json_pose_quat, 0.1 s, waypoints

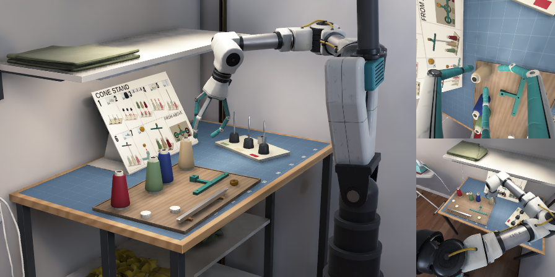R 590 -278 140, 36 -6 -93, -79 51 -34, 67, tips 0 -40 199, 34 20 199, -34 20 199. Camera -316 1636 772, 40 -87 -30, -91 -42 0
{"arm": {"position": [0.590, -0.278, 0.140], "rotation": [0.146, -0.483, 0.855, -0.117], "gripper": 0.067, "thumb": [0.000, -0.040, 0.199], "index": [0.034, 0.020, 0.199], "middle": [-0.034, 0.020, 0.199]}}

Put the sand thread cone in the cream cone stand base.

{"arm": {"position": [0.627, -0.253, 0.147], "rotation": [0.162, -0.488, 0.849, -0.125], "thumb": [0.000, -0.039, 0.199]}}
